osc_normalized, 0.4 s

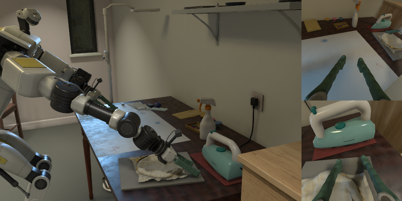R 789 -730 771, 77 -4 -64, -5 -100 0, 66. L 556 -162 882, 71 -38 -60, -47 -88 0, 40. Camera 335 -1779 1379, 25 93 -27, 96 -27 -3

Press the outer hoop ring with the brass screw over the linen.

[0.013, -0.026, 0.134, -0.001, 0.010, 0.013, -0.07, 0.001, 0.001, 0.000, 0.000, 0.000, 0.000, 0.35]
